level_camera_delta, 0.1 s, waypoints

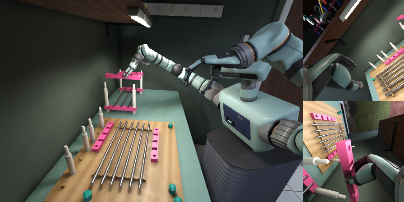R -148 240 872, -59 81 -3, -8 -10 -99, 25, tips 13 24 106, 19 62 108, 2 62 109. L 130 126 383, -42 91 -1, 91 42 3, 43, tips 9 -11 104, 18 -67 106, 4 -67 105. Base. Camera 512, 2 42 91, 100 -4 0

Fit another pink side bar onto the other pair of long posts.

R473522510501491501486t501513496i499494498m500492498 L501500500500500500499t500500500i500501500m500500501 B500500499
